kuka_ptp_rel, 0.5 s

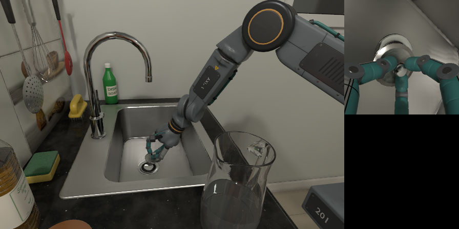R joints 45 56 95 93 14 -59, 559 -425 763, 49 -20 -85, 6 -96 26, 15, tips 0 -16 146, 12 7 145, -15 9 147. Torso joints 482. Camera 595 194 1246, -15 -88 -45, -99 15 3

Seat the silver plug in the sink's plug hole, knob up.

PTP_REL {A1 0.60, A2 1.22, A3 -0.76, A4 1.25, A5 0.42, A6 -2.04}
GRIP(0.3)
